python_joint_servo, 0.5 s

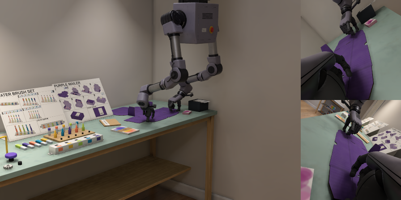R joints -13 4 84 55 -68 -95, 284 -154 7, 5 18 -98, 24 95 18, 28, tips 14 16 109, 23 74 110, 5 43 74, -11 40 66, -27 38 60. L joints -20 5 90 57 -59 -90, 255 159 7, 8 -17 -98, -40 90 -19, 29, tips 14 -15 109, 23 -75 110, 5 -44 75, -11 -40 66, -27 -38 60. Torso joints 751. Base. Camera -1495 2268 693, 63 -76 -19, -77 -64 0
right.servo_j([-0.219, 0.071, 1.471, 0.958, -1.178, -1.659])
right.gripper.move(0.028)
right.move_thumb(0.014, 0.016, 0.109)
right.move_index(0.023, 0.074, 0.110)
right.move_middle(0.005, 0.043, 0.074)
right.move_ring(-0.011, 0.040, 0.066)
right.move_little(-0.027, 0.038, 0.060)
left.servo_j([-0.353, 0.080, 1.569, 0.991, -1.026, -1.571])
left.gripper.move(0.029)
left.move_thumb(0.014, -0.015, 0.109)
left.move_index(0.023, -0.075, 0.110)
left.move_middle(0.005, -0.044, 0.075)
left.move_ring(-0.011, -0.040, 0.066)
left.move_little(-0.027, -0.038, 0.060)
torso.move(0.751)
base.move(0.000, 0.000, 0.000)

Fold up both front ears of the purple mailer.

right.servo_j([-0.257, 0.044, 1.625, 0.904, -1.306, -1.619])
right.gripper.move(0.012)
right.move_thumb(0.016, 0.021, 0.108)
right.move_index(0.023, 0.074, 0.109)
right.move_middle(0.005, 0.044, 0.075)
right.move_little(-0.027, 0.038, 0.059)
left.servo_j([-0.382, 0.054, 1.710, 0.927, -1.152, -1.524])
left.gripper.move(0.014)
left.move_thumb(0.017, -0.020, 0.108)
left.move_index(0.024, -0.075, 0.110)
left.move_middle(0.005, -0.044, 0.074)
left.move_ring(-0.011, -0.039, 0.066)
